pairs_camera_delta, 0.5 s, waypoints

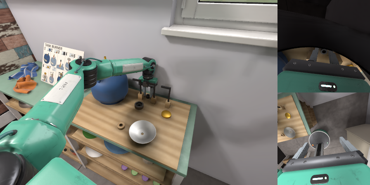R 391 -10 237, 0 79 62, 88 30 -38, 110. L 61 14 853, 3 86 50, 90 19 -39, 35. Base. Head 29 38. Camera 574, 0 -79 -62

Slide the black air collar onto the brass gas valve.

R: position x=+0 y=+0 z=+0 rotation rx=+0.0 ry=+0.0 rz=+0.0 | L: position x=+1 y=+6 z=+3 rotation rx=+0.1 ry=+0.0 rz=+0.0 grip=-35 | base forward=+0 left=+0 turn_left=+0.0
